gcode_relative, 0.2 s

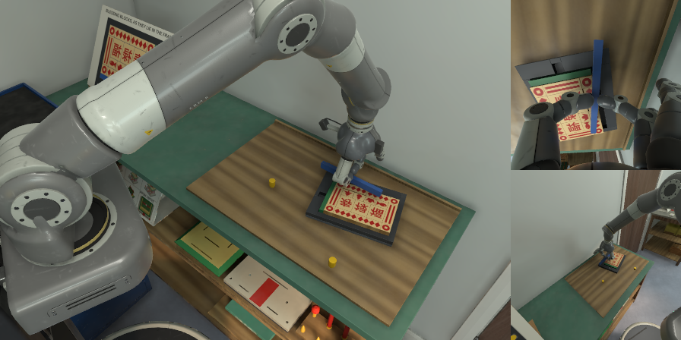R 715 53 73, 8 3 -100, 93 36 9, 4, tips 0 -15 158, 30 108 169, 0 12 160, -30 108 170. Camera 123 -485 805, 36 64 -68, 87 -49 0

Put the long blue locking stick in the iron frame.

G91 G1 X22.7 Y-18.9 Z-2.0 A0.0 B-0.3 C8.0 S0.0
